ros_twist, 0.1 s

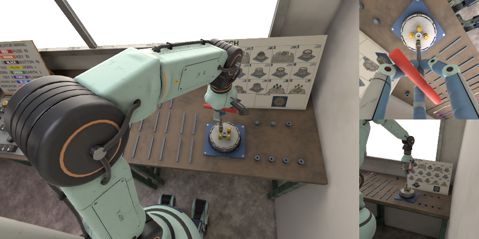R 359 -197 219, 0 0 -100, -30 96 0, 5, tips 0 -9 146, 9 6 146, -9 6 146. Base. Camera 21 -212 810, 45 23 -87, 15 -97 -18

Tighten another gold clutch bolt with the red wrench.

twist: {linear: {x: -0.001, y: 0.000, z: -0.012}, angular: {x: 0.00, y: 0.00, z: -0.68}}
gripper: {position: 0.000}
thumb: {thumb_x: 0.000, thumb_y: 0.000, thumb_z: 0.000}
index: {index_x: 0.000, index_y: 0.000, index_z: 0.000}
middle: {middle_x: 0.000, middle_y: 0.000, middle_z: 0.000}
cmd_vel: {linear: {x: 0.000, y: 0.000}, angular: {z: 0.00}}
